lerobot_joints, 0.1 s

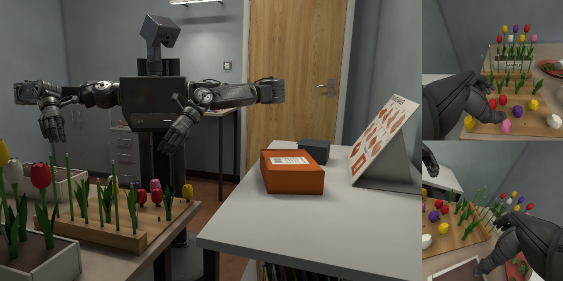R joints 52 91 -45 136 73 -45 40, 440 -248 198, 19 24 -95, 93 27 26, 81, tips 12 -11 103, 18 89 104, 4 90 105, -10 90 102, -23 87 86. L joints 99 59 -100 131 57 -44 99, 467 71 180, -1 -62 -79, -100 3 -1, 48, tips 13 -9 105, 18 -70 105, 3 -69 105, -11 -70 102, -23 -71 92. Torso joints 599. Base. Camera 1402 179 413, -97 4 -23, 4 100 0
{"right_j1.pos": 52.2, "right_j2.pos": 90.8, "right_j3.pos": -45.5, "right_j4.pos": 136.5, "right_j5.pos": 73.3, "right_j6.pos": -45.1, "right_j7.pos": 40.2, "right_grip.pos": 100, "right_thumb_x.pos": 12.3, "right_thumb_y.pos": -10.8, "right_thumb_z.pos": 102.8, "right_index_x.pos": 17.9, "right_index_y.pos": 88.9, "right_index_z.pos": 104.3, "right_middle_x.pos": 3.6, "right_middle_y.pos": 89.7, "right_middle_z.pos": 105.2, "right_ring_x.pos": -10.4, "right_ring_y.pos": 90.1, "right_ring_z.pos": 102.3, "right_little_x.pos": -23.1, "right_little_y.pos": 86.8, "right_little_z.pos": 86.4, "left_j1.pos": 99.0, "left_j2.pos": 59.2, "left_j3.pos": -99.6, "left_j4.pos": 131.2, "left_j5.pos": 56.8, "left_j6.pos": -44.0, "left_j7.pos": 99.4, "left_grip.pos": 59, "left_thumb_x.pos": 12.7, "left_thumb_y.pos": -9.2, "left_thumb_z.pos": 104.7, "left_index_x.pos": 17.8, "left_index_y.pos": -69.7, "left_index_z.pos": 105.4, "left_middle_x.pos": 2.9, "left_middle_y.pos": -69.2, "left_middle_z.pos": 105.0, "left_ring_x.pos": -10.5, "left_ring_y.pos": -69.8, "left_ring_z.pos": 102.4, "left_little_x.pos": -22.5, "left_little_y.pos": -71.1, "left_little_z.pos": 91.6, "t1.pos": 598.7, "forward.pos": 0.0, "left.pos": 0.0, "turn_left.pos": 0.0}

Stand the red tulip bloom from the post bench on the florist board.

{"done": true}
